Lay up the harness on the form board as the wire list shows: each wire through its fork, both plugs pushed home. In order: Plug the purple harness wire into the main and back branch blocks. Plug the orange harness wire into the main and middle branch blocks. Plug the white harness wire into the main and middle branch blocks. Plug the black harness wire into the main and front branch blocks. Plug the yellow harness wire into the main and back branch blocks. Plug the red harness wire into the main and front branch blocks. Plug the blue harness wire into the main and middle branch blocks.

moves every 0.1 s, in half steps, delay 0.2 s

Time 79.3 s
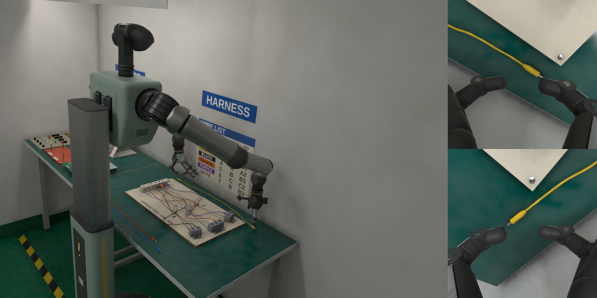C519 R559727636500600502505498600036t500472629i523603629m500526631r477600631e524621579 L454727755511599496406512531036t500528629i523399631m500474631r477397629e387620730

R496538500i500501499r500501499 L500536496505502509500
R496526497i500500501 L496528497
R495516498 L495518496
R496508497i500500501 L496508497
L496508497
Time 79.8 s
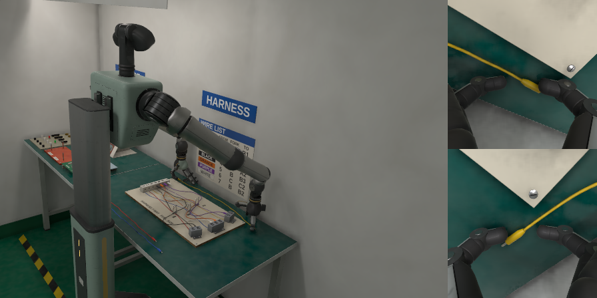C519 R558737637500600502504498600033t500473629i523603629m500525630r477602629e521625584 L455737755502600500406502533036t500528629i523399631m500474631r477397629e400624723

R497508499
Ri500501499m500500501
Lt500501502
Rt500499502
R497500499 L495500496
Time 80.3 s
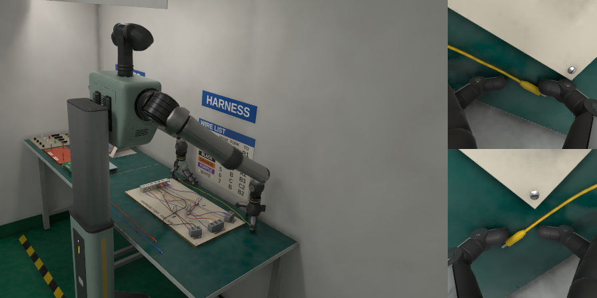C519 R558738637500600502504498600033t500474628i523601630m500525630r477602629e520626586 L455738755502600500406502533036t500528628i523399631m500474630r477397629e402624722

R497496499m500501502 L495496496
R496496497t500499502 L496496497t500501502
R496496497
hold
Rt500499501
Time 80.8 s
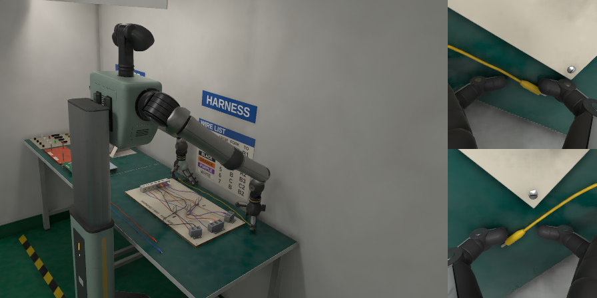C519 R558737637500600502504498600034t500473629i523601630m500525631r477602629e521626585 L455737755502600500406502533036t500528629i523399631m500474631r477397629e400624723

Rt500502500m500498500 Lt500498500i500498498m500502500
Rt500505499m500494499 Lt500495500m500505500
L498498496m500505500
Rm500494499 Li500498498m500505500
R497498499t500503500m500495500 Lt500497500m500505500
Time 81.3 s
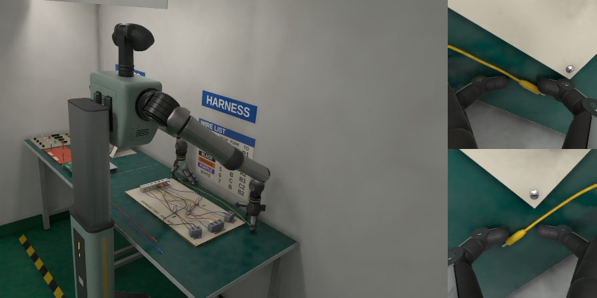C519 R558737637500600502504498600030t500475629i523601630m500523631r477602629e521625584 L455737755502600500406502533032t500526630i523399631m500476631r477397629e400624723

Rm500495500 L498498496m500505500
Rt500503500m500495500 Lt500497499m500505500
Rt500503500m500495500 Lt500496499m500505500
Rt500504500m500495500 Lm500505500
Rt500504500m500495500 Lt500496500m500505500
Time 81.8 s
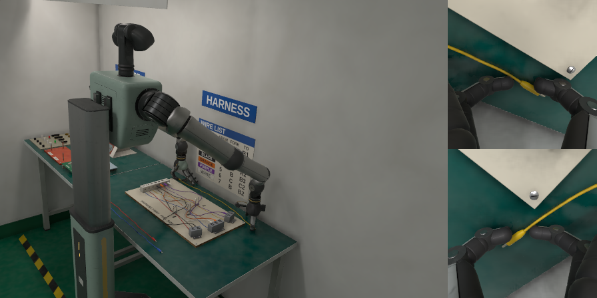C519 R558737637500600502504498600018t500479629i523601630m500515631r477602629e521626584 L455737755502600500406502533021t500522629i523400631m500483631r477397629e400624723

Rt500504500m500495500 Lt500496500m500505500
Rt500504500m500495500 Lt500496500m500506500
R497498499t500505500m500495500 Lt500496500m500506500
Rm500495500 Lt500495499m500506499
Rt500500499m500499499 Lm500506499
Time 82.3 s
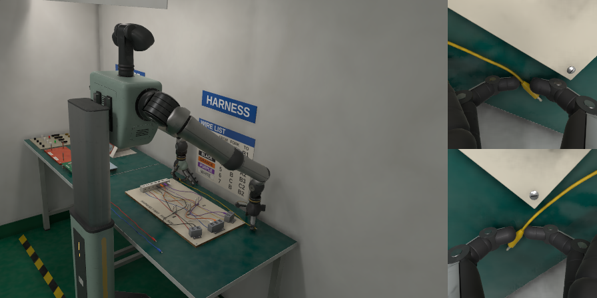C519 R558737637500600502504498600008t500484630i523601630m500509631r477602629e521626584 L455737755502600500406502533010t500517629i523400631m500490631r477397629e400624723

Rt500503498i500500499m500495497r500499501 Lt500500499m500506499
Rt500505497i500498502m500491495r500494505 Lm500506500
Ri500495504m500492496 Lt500502500m500506499
Rt500503498i500496503m500494497r500494505 Lt500497499i500498498m500503497r500501501
Rt500504498i500496503m500494497r500494505 Lt500494498i500501501m500506495r500504504
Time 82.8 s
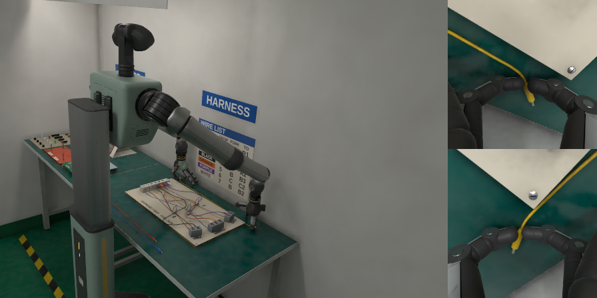C519 R558737637500600502504498600002t500486629i523599633m500506630r477600631e521626584 L455737755502600500406502533002t500516629i523400631m500496632r477397629e400624723

Ri500494504m500493496r500494505 Li500504504m500505496r500506505
Rt500505498i500494505m500492496r500493505 Lt500496499i500505504m500504497r500507505
R496500497 L498498496r500506505
Rt500506497i500493505m500490495r500495503 L500498496t500497499i500505504m500505497r500506505
R495502496i500495504r500493504 L499500494i500505504m500506497r500507505
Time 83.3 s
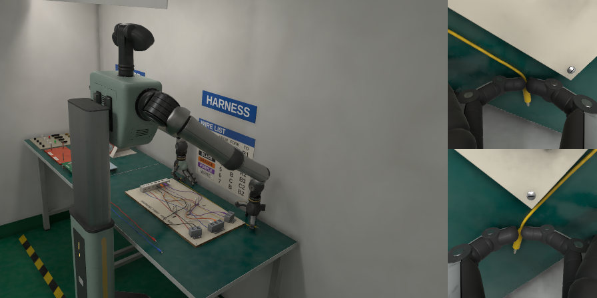C519 R558737638500600503504497600001t500486629i523595635m500506630r477595636e521625584 L455737755502600500406502533000t500513629i523403634m500496631r477403634e400624723

R494504497 L501502493i500504503r500504503
R493504499t500507496i500495504r500493504 L501502493i500502501r500502501
R491504500 L500502491t500496499r500503502
R491504500 L503504489i500499499r500502501
R489504501496498500500r500493504 L504504486r500503502
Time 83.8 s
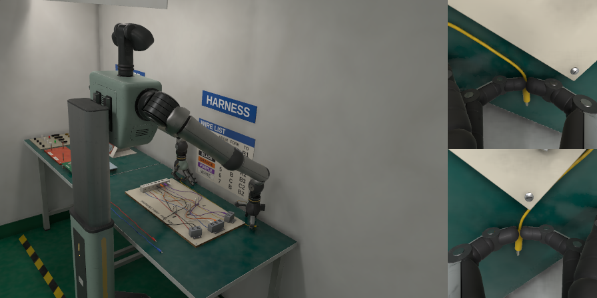C519 R558737638500600504505496600000t500487629i523593637m500505631r477592637e521626584 L456737755503600500406503533000t500513629i523407637m500497631r477406636e400624723

R488504502 L504504486
L502504487m500506496r500503502
Rr500493504
hold
hold
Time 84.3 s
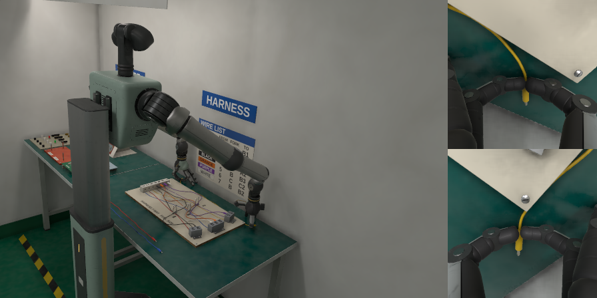C519 R557737639501600504506496600000t500487629i523591639m500505631r477589639e521626584 L457737754504600499405504532000t500512629i523408638m500496631r477409638e400624723

R490480498t500511493i500499500m500484488r500495503 L499478489i500495496r500499500
R493452499t500513492i500501499m500481486 L497450490i500494496r500498498
R498420501497498499500m500481486 L494420494501500502500i500494495r500496497
R498400501502500499500t500510494i500506496m500484489r500501500 L493402495r500495496
R498394501t500507496i500507495m500488492r500503499e527456470 L491394496
R497398499501502502500t500508496i500507495m500487492r500504498e524456481 L491396496499498498500i500501500
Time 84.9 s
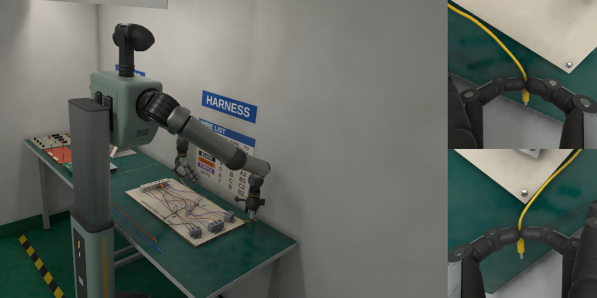C519 R557728639500600503504497600000t500489628i523587641m500504630r477584642e524622579 L457728752503600500405503532000t500512629i523405636m500496631r477408638e393621728

R496406497502506504500e523454483 L488408495496488497500i500501501r500495496e473460526
R490426494504510507500t500509495m500485490e522452482 L484426495495480498500e478458523
R485452490505516509500e516462483 L480452492490474498500e482466517
R481476485505518509500t500510494m500483489e509476482 L477476490487468498500e481476512
R478486484506518511500e506482481 L477484490487466498500e478480509
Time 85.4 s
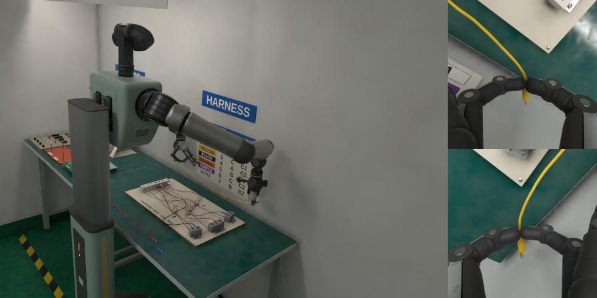C519 R556702639499600506509494599000t500489629i523592638m500505631r477588640e530610569 L454702751505600499403505524000t500512629i523403634m500496631r477403634e382610736

R479488486506518511500t500511493m500482487e503490480 L477486492487466498500i500501501e478484509
R479486486506520511500 L476486492487466498500r500499499
R478486484506520511500t500512492i500502499m500481485r500499501 L475486491487466498500
R478490484506520511500 L474490489490468498500i500499499
R477498483505522509500t500513491i500501499m500479484r500498501 L470498486492466497500
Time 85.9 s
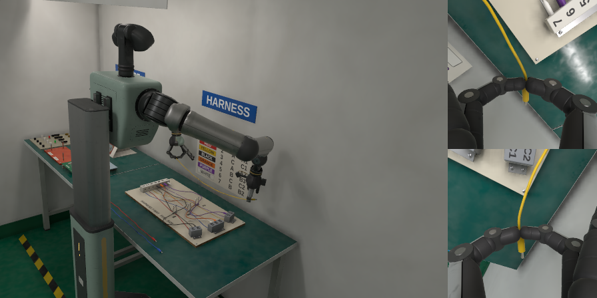C519 R550697635491599511527492596000t500489629i523592638m500504631r477589640e531606561 L448697749509599489401508492000t500512629i523404635m500496631r477403634e373605739

R475510482505524504500 L467508484494464497500
R472522481505526502500t500514491i500498501m500478483 L462520484497466495500i500501500r500498499
R471532479504528500500i500496502m500478482r500498501 L458532481500466496500
R469540480504530498500t500515490i500495503m500477481r500498501 L456540480501464497500i500503502
R469544480504532498500i500495503m500476481r500497501 L455544479503464496500
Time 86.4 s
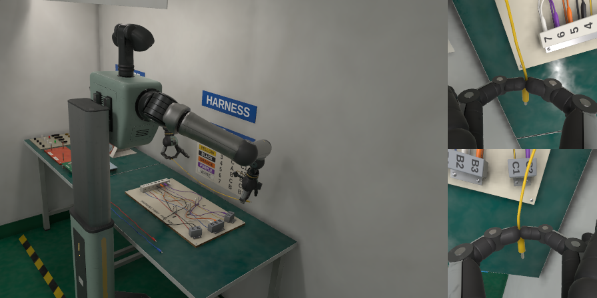C519 R544699631488598518548490587000t500489629i523593637m500504631r477586641e529607551 L440699746516598486409510460000t500512629i523404634m500496631r477404635e360607738

R471544479504530498500t500516489i500494504m500476480r500498501 L458544479503466496500r500501501
R475552482504524498500 L464552483503474496500
R482560487504518498500t500517488i500496502m500474478r500498501 L474560489501480497500
R491560491502510499500 L486560494r500500499
R497554495 L495556498
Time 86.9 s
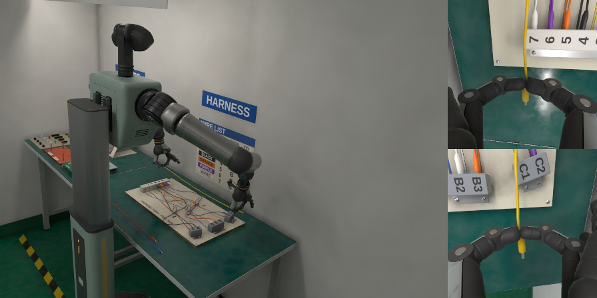C519 R536711626495597523570487571000t500489629i523585642m500504631r477584642e525612543 L429711741522597494426513434000t500512629i523406636m500496631r477403634e346611734

R498546501t500518487i500497501m500473476r500498501 L499546498
R495532503 L503532494502500499500
R488508507503500496500t500518486i500497502m500472474r500497502 L507508487504500495500
R485484510504500495500 L511484483507500492500
R481470515506500494500 L510470481511500487500
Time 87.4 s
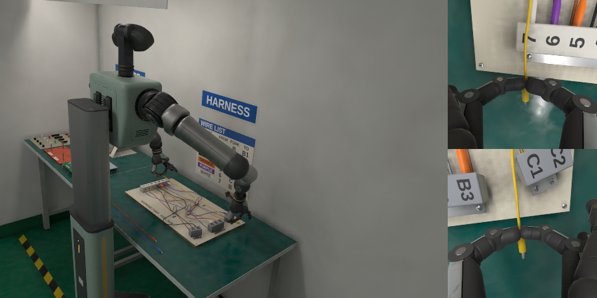C519 R535725626496597524573486567000t500490629i523581643m500504631r477581643e522618545 L428725740523597495429513431000t500512629i523407636m500496631r477407637e348617731

R478468518507498492500t500519486i500498501m500471474r500498501 L510468472515500485500
R468478533506490494500 L505478450513500486500
R459490547506482494500 L501490425510500488500
R452498555504478495500 L498500411509500491500
R448502557505476497500 L497502404509500491500
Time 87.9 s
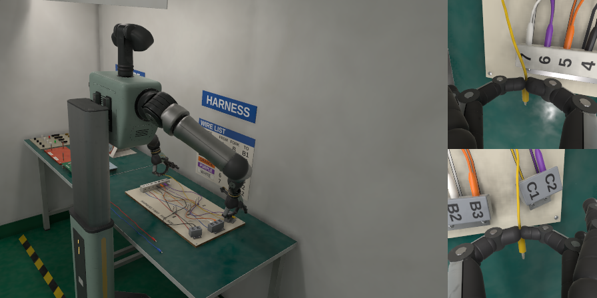C519 R529719631501596529570479569000t500490629i523579645m500504631r477579645e522618543 L431719733533594505431528433000t500512629i523407636m500496631r477408638e340615730

R450504556505474497500 L494504404507500492500
R450508551505476497500 L493508406507500492500
R461522538504482498500 L494522429505500493500
R476538526502488499500 L492538450504500495500
R490542512502494499500 L494542476e509524486
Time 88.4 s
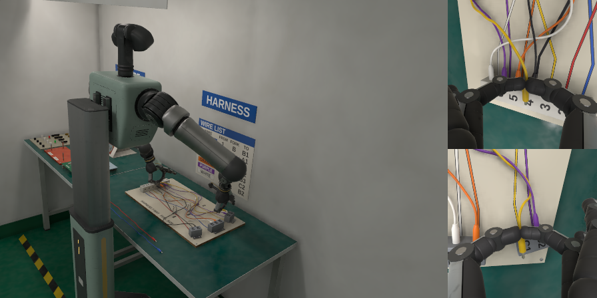C519 R517720647497594533552473581000t500490629i523579645m500504631r477578645e521624553 L430720708540591512434538435000t500512629i523407636m500496631r477408638e335620724

R500534500 L495534496e511514494
R503520496 L498518501
hold
hold
hold
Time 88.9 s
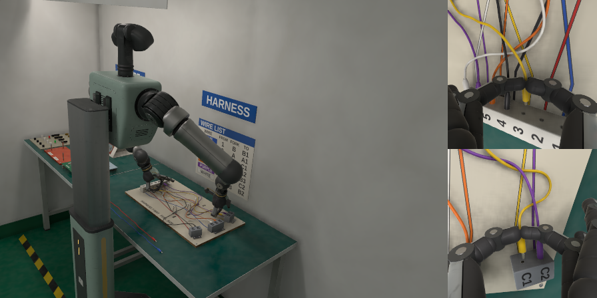C519 R514730650496594534547472584000t500490629i523579645m500504631r477578645e519629557 L429729702542590513435540436000t500512629i523407636m500496631r477408638e335625721

hold
hold
hold
L499500498
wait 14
L500498500511502508500
L498500501523504517500
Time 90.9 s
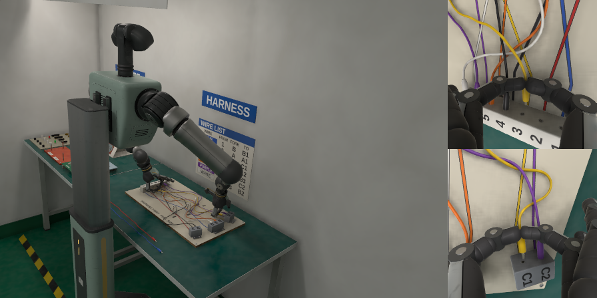C519 R514729650496594534547472584000t500490629i523579645m500504631r477578645e519629557 L429729702542590513435540436000t500512629i523407636m500496631r477408638e335625721

L499498498525504521500
L498498496524504519500
L499498498515502510500
L499500498505500504500
hold
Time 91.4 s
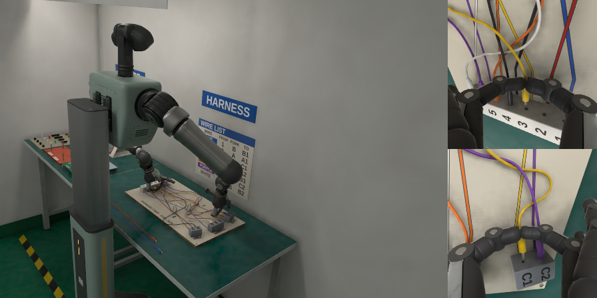C519 R514730650496594534547472584000t500490629i523579645m500504631r477578645e519629557 L429729702530591528427541445000t500512629i523407636m500496631r477408638e341630720

hold
hold
hold
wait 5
R501496497501498506500 L493496499494504494500
R502492495505498513500 L489496501488508490500
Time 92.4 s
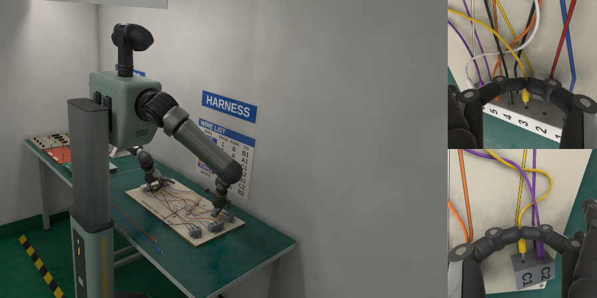C519 R514730650496594534547472584000t500490629i523579645m500504631r477578645e519629557 L429729702528591529427540445000t500512629i523407636m500496631r477408638e342631719

R503494494 L490498503492506493500
R504500495502500504500 L495500503
R504502498 L496502502
R504504498 L496502505
R505502497 L494502506
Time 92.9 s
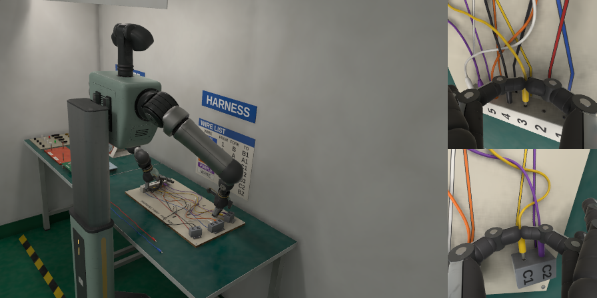C519 R515729649490593536548473583000t500490629i523579645m500504631r477578645e519628556 L427729703534591523426541446000t500512629i523407636m500496631r477408638e338627721

R506500494 L490502507500500500500
R508496494 L486500512i500499500r500495496
R510498493 L485498515i500499499
L485500515t500496498i500499499r500494495
Li500497497
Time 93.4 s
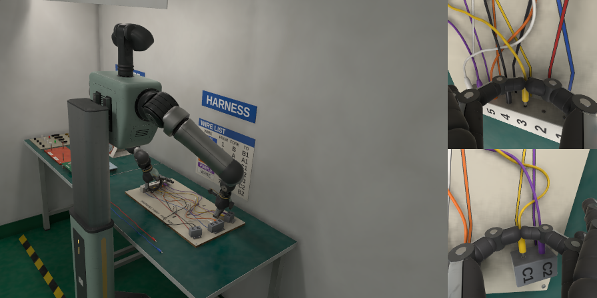C519 R516729649489593536548473583000t500490629i523579645m500504631r477578645e519628556 L427729703535591522426541446000t500512629i523406636m500496631r477407637e337627721

Lm500508496
Lt500495497m500509495
L489502510t500494496i500495496m500510494r500496497
L494500506
L499500498t500493496m500511493
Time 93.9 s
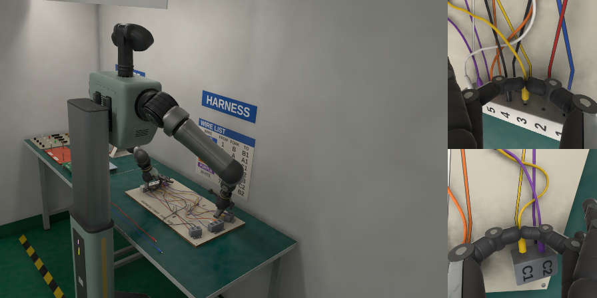C519 R517730648489593536548473583000t500490629i523579645m500504631r477578645e519628556 L427729703535591522426541446000t500513630i523407637m500496631r477406636e337626721

L504500495505496504500
L508502494508492507500t500492495i500497498m500513492r500501500
R504498495 L507500492507494505500
L502498495504498503500t500492495i500498498m500514491
Lt500491494m500515490r500505503
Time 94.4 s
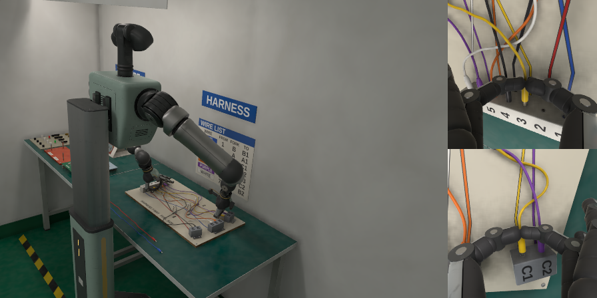C519 R517729648489593536548473583000t500490629i523579645m500504631r477578645e519628556 L427729703531591526427541445000t500512630i523406636m500496631r477403634e339629720

Li500501500
Lt500490494i500504503m500516489
Lt500490493i500506504m500517488r500503502
L503500496
Lt500488493i500504503m500518487r500503502
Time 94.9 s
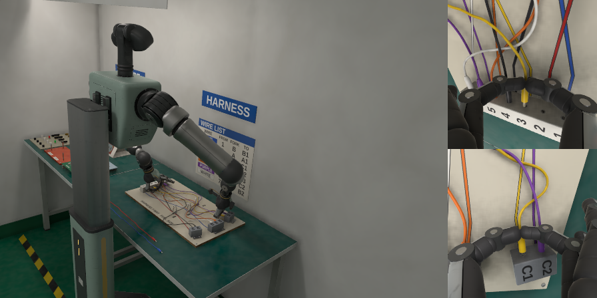C519 R517729648489593536548473583000t500490629i523579645m500504631r477578645e519628556 L428729703530591528427540445000t500512629i523405635m500497631r477408637e340630720

hold
Lt500488492i500503502m500519486r500503502
Lt500487491i500502501m500520484
hold
L498498496496500497500t500486490i500501501m500522483r500502501e501492506
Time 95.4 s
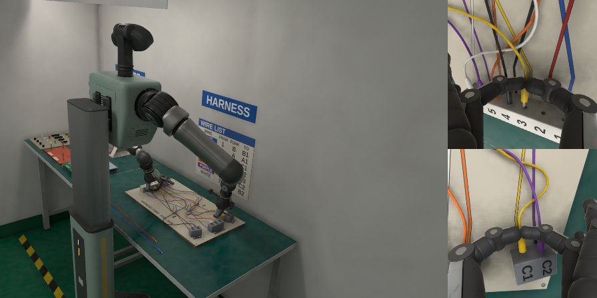C519 R517729648489593536548473583000t500490629i523579645m500504631r477578645e519628556 L428730703530591528427540445000t500512630i523411640m500497631r477412639e340630719

L496496497491498491500i500502501r500502501
L496496500487498489500t500485490m500523482r500502502
L495498503489498492500
L495500503493500495500t500484489i500502501m500524480r500502501
L495502503
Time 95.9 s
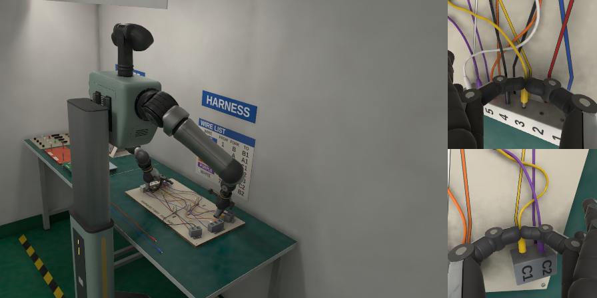C519 R517729648489593536548473583000t500490629i523579645m500504632r477578645e519627556 L428729703535591522430541441000t500512630i523414641m500497631r477414641e338628721

L496502505t500483488i500503501m500525479
L496500505i500503501m500526478r500502501
L492498506t500485489m500523481
L490498507t500486491i500499500m500522484r500501500
L490498507t500486490m500522482r500499500
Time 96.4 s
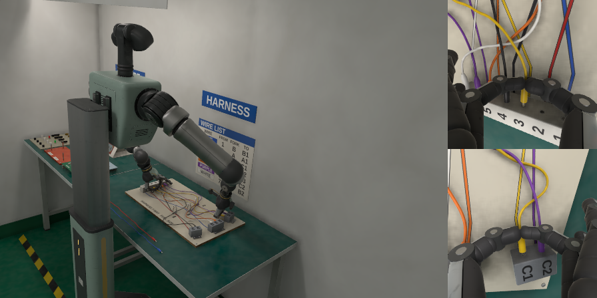C519 R517729648489593536548473583000t500490629i523579645m500504632r477578645e519627556 L427730704536591520430540441000t500512630i523418643m500497632r477417642e337626721

L492498506
Lt500485489m500524481
hold
Lt500484488m500525479
R508498494500502500500 L491500509503498501500
R513498491 L487500514503496501500t500483488i500501500m500526478r500501500
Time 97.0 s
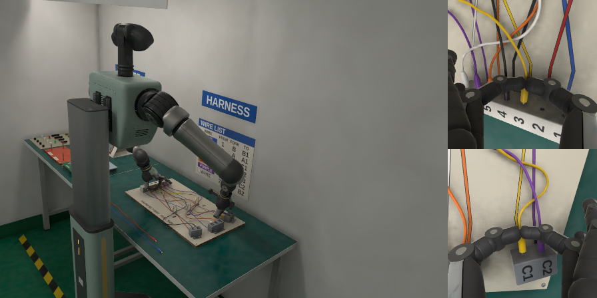C519 R517729648489593536548473583000t500490629i523579645m500504632r477578645e519627556 L426729704536591519431540441000t500512630i523416642m500497632r477416642e336625721

R520500487499504498500 L482502517502496504500
R524500485 L479502520t500482487i500502501m500527476r500501500
R527500483498502496500 L480500522504498503500t500482486i500502501m500528475r500502501
R533502481497502495500 L476502524506498503500
R529502482i500499500m500470473 L475504525507498505500t500481485i500502501m500529473r500503501
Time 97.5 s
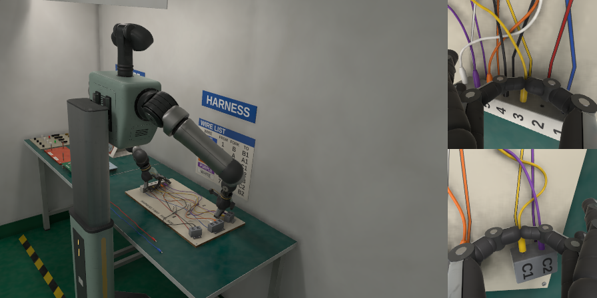C519 R518729648489592536549473583000t500490629i523579645m500504632r477578645e519627555 L425729705536591520431540439000t500511630i523418643m500496632r477417643e335625721

L473504526
Lt500480485i500502501m500530472r500502501
hold
Lt500480484i500502501m500531471r500502501
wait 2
R513500491498500496500t500518486i500503499m500473475r500502499 L486502512502500504500t500482485i500499499m500528474r500498499
R501500497499500498500t500509492i500512494m500486487r500511494 L496500500501500502500t500491492i500489494m500515486r500489495
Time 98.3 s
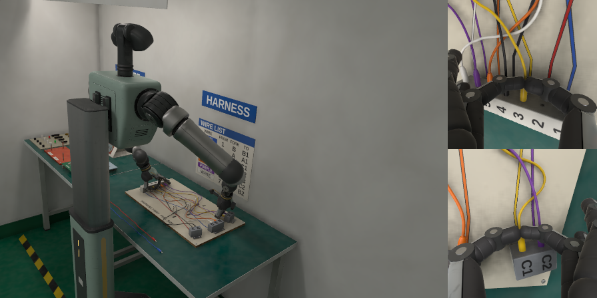C519 R518729648489592537549473583000t500489630i523577645m500504632r477578645e519627555 L425729705536591521432541440000t500511630i523421645m500496632r477422645e335625721

R499498498t500499498i500518489m500504496r500517490 L499498498t500501498i500480488m500497496r500483490
R499498498t500494500i500520487m500510499r500518489e505494504 Lt500505499m500489498r500482489
Rt500494500m500511499r500515489 Lt500506500i500487491m500488499r500487491
R499494498t500494501i500510493m500510501r500510492 L496494497t500506500i500492493r500490492
R499474494m500504500 L492474493499500498500t500503500m500496501
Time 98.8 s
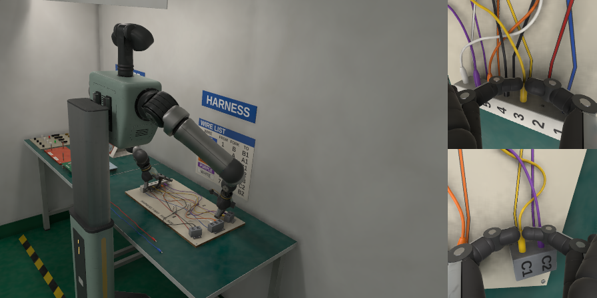C519 R518729648490593536549473583004t500487628i523596635m500509630r477595635e519627555 L425729705535591522431540440004t500513629i523403634m500491630r477405635e335625721

R497452486501500502500t500499500 L483452493t500501500
R473450471499502503500i500501499m500499500 L458452497497500504500i500497497m500501500r500498498
R443462456495506503500t500501500 L431462502497500506500
R422480446493508504500 L409478507494500510500
R414492439494510506500i500502498 L395492508493500513500
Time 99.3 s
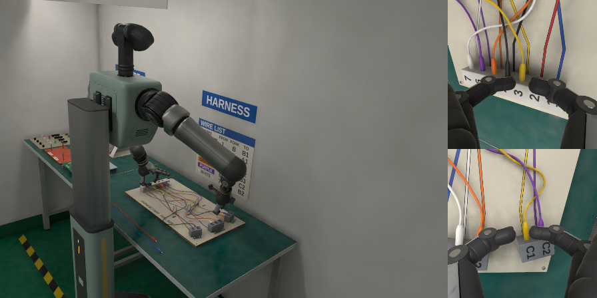C519 R514721643490593535550474583014t500483629i523601630m500515630r477602629e521623550 L419721705534592520431539439014t500517629i523400631m500485631r477398629e330619722

R410500437494510506500 L392500510493498513500
R414500439494510506500e489494467 L394500509492498511500
R414500439492510506500 L396498509492498511500
R413500437492510506500 L395500510493498513500
R410500437494510506500 L394500509493500513500
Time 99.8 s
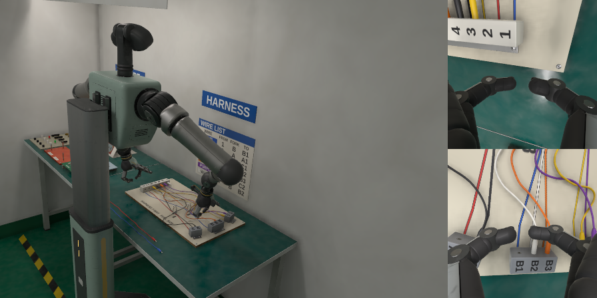C519 R491719627488595530559482579013t500484629i523601631m500515630r477602629e518621538 L390719708524596515428527436014t500517629i523400631m500485631r477398629e318602723

R412500436493510504500 L394498509492500511500
R409500435491510505500 L394498509492498511500
R410500437492510506500 L394500509493498513500
R413500437494510506500 L395500508493498513500
R413502437494508506500e479504473 L396500509493500513500
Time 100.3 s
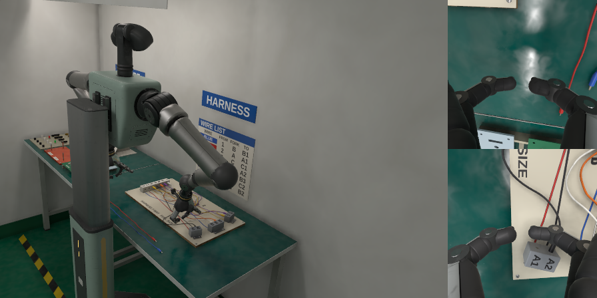C519 R467719610486596525567491574013t500484629i523601631m500515630r477602629e512621530 L361719710513599508426515434014t500517629i523400631m500485631r477398629e311585721

R414506439493508504500e475510479 L398502508492500511500
R422510446491508500500 L407508508494498510500
R438518467489506497500 L435520505496498509500
R459524486490504494500 L462528502
R480518497494502497500 L487520500
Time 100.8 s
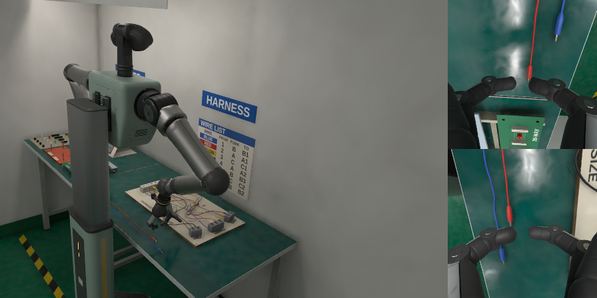C519 R444721595485597518573498569013t500484629i523601631m500515630r477602629e505624523 L335721713502600502426503433014t500517629i523400631m500485631r477398629e309576720

R495506498
R502500499
R501500497500500500500
L501498497
R500502500499500498500 L499502498
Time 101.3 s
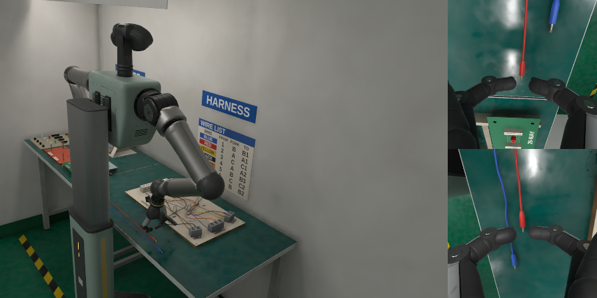C519 R441724594488598515574499567013t500484629i523601631m500515630r477602629e502630524 L332724713501600501426502433014t500517629i523400631m500485631r477398629e310579720

R496520502494500492500 L500518500
R494538506485500485500 L502536499
R492548506482498483500 L502546499
R494546506485498485500e464552539 L499546498500498500500
R494538501490500489500e478534532 L501540497
